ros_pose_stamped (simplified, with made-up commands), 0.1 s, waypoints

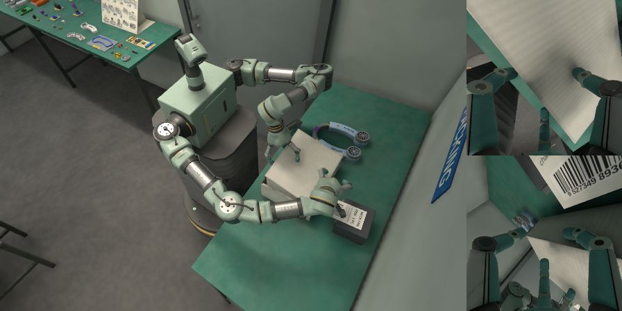R 613 26 113, -7 76 -64, -90 -33 -29, 68, tips 0 -42 146, 36 21 147, -36 21 146. L 405 30 128, 26 0 -96, 96 1 26, 96, tips 0 58 146, 49 -27 147, -48 -26 147. Base. Camera 688 -555 1038, -41 42 -81, 81 58 -10
right_pose: {position: {x: 0.6132, y: 0.0257, z: 0.1131}, orientation: {x: -0.775, y: 0.470, z: 0.253, w: 0.338}}
right_gripper: {position: 0.0676}
right_thumb: {thumb_x: 0.0000, thumb_y: -0.0417, thumb_z: 0.1464}
right_index: {index_x: 0.0365, index_y: 0.0211, index_z: 0.1469}
right_middle: {middle_x: -0.0358, middle_y: 0.0211, middle_z: 0.1462}
left_pose: {position: {x: 0.4052, y: 0.0297, z: 0.1277}, orientation: {x: 0.698, y: 0.704, z: 0.093, w: 0.094}}
left_gripper: {position: 0.0961}
left_thumb: {thumb_x: 0.0000, thumb_y: 0.0581, thumb_z: 0.1464}
left_index: {index_x: 0.0488, index_y: -0.0271, index_z: 0.1466}
left_middle: {middle_x: -0.0475, middle_y: -0.0261, middle_z: 0.1466}
base: {forward: 0.0000, left: 0.0000, turn_left: 0.000}

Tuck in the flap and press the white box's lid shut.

right_pose: {position: {x: 0.6123, y: 0.0257, z: 0.1128}, orientation: {x: -0.775, y: 0.470, z: 0.253, w: 0.338}}
right_gripper: {position: 0.0670}
right_thumb: {thumb_x: 0.0000, thumb_y: -0.0416, thumb_z: 0.1472}
right_index: {index_x: 0.0362, index_y: 0.0209, index_z: 0.1471}
right_middle: {middle_x: -0.0360, middle_y: 0.0214, middle_z: 0.1462}
left_pose: {position: {x: 0.3998, y: 0.0290, z: 0.1293}, orientation: {x: 0.703, y: 0.709, z: 0.044, w: 0.043}}
left_gripper: {position: 0.0946}
left_thumb: {thumb_x: 0.0000, thumb_y: 0.0556, thumb_z: 0.1468}
left_index: {index_x: 0.0486, index_y: -0.0276, index_z: 0.1468}
left_middle: {middle_x: -0.0482, middle_y: -0.0270, middle_z: 0.1456}
base: {forward: 0.0006, left: 0.0005, turn_left: 0.000}
